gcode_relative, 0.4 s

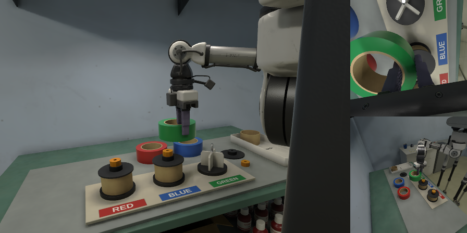R 656 -45 964, 1 0 -100, -100 7 -1, 23. Base. Camera 87 255 1140, 88 -42 -21, -44 -90 -4

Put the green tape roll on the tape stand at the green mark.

G91 G1 X-52.6 Y-68.0 Z2.0 A0.0 B0.0 C0.0 S0.0
